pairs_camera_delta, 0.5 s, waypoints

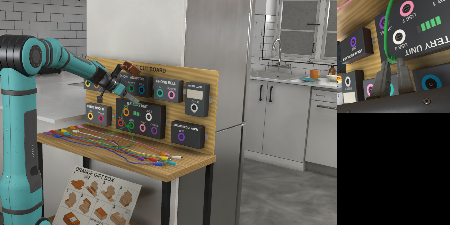R -150 -50 1931, 73 53 44, -40 -20 89, 12. Camera 545, 4 -98 -20

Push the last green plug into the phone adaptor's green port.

position x=-59 y=-52 z=+37 rotation rx=+1.3 ry=-21.9 rz=-4.5 grip=-12
